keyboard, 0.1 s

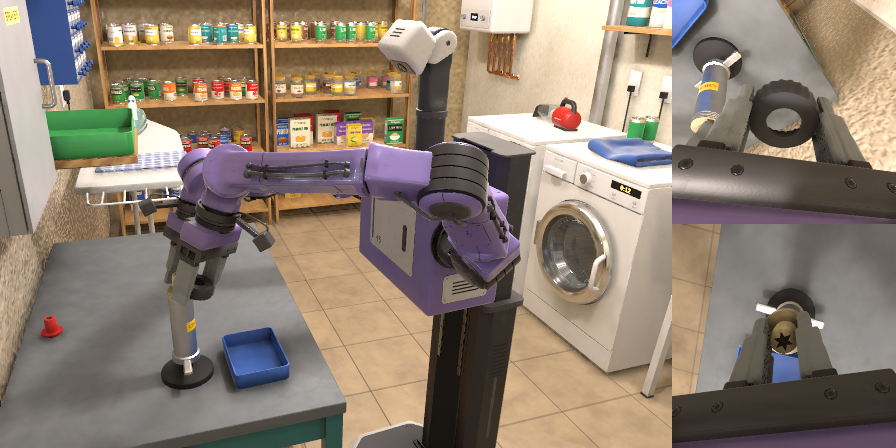R -292 507 953, -25 94 -23, -68 0 73, 26. L -225 456 822, -31 95 -7, -44 -21 -87, 56. Base. Camera 720, 1 38 93, 100 -1 0

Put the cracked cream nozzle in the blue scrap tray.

R> x26 L> x10
